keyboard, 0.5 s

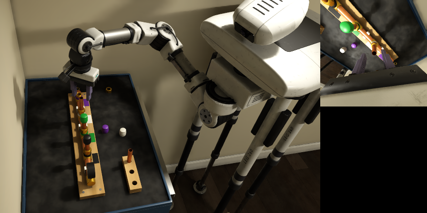R -165 771 826, 0 100 0, -97 0 26, 44. Base. Camera 923, 11 69 72, 99 -15 0

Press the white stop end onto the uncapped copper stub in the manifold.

> d67 r4 s14 q14
